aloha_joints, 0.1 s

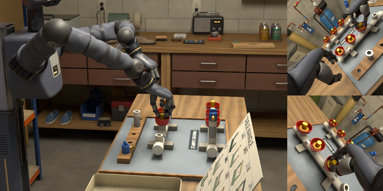R joints -45 137 27 101 103 -22 26, 595 -260 988, 2 3 -100, 94 34 3, 12, tips 16 34 125, 24 60 126, 5 61 125, -10 43 56, -22 41 51. L joints 98 22 -88 107 65 -77 68, 520 -27 1035, 0 0 -100, -94 34 0, 39, tips 15 -20 124, 23 -74 125, 6 -74 125, -10 -40 66, -21 -39 59. Torso joints 668. Camera 684 -1976 1600, -9 95 -30, 100 9 -1
[1.716, 0.384, -1.539, 1.864, 1.129, -1.350, 1.188, 0.41, 0.015, -0.020, 0.124, 0.023, -0.074, 0.125, 0.006, -0.074, 0.125, -0.010, -0.040, 0.066, -0.021, -0.039, 0.059, -0.791, 2.390, 0.465, 1.762, 1.794, -0.382, 0.446, 0.13, 0.016, 0.034, 0.125, 0.024, 0.060, 0.126, 0.005, 0.061, 0.125, -0.010, 0.043, 0.056, -0.022, 0.041, 0.051, 0.668]

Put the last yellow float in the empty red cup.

[1.721, 0.506, -1.545, 1.933, 1.152, -1.320, 1.144, 0.41, 0.015, -0.020, 0.124, 0.023, -0.074, 0.125, 0.006, -0.074, 0.125, -0.010, -0.040, 0.066, -0.021, -0.039, 0.059, -0.786, 2.384, 0.470, 1.762, 1.801, -0.391, 0.435, 0.21, 0.016, 0.029, 0.125, 0.024, 0.065, 0.126, 0.005, 0.066, 0.125, -0.010, 0.043, 0.057, -0.021, 0.041, 0.052, 0.668]
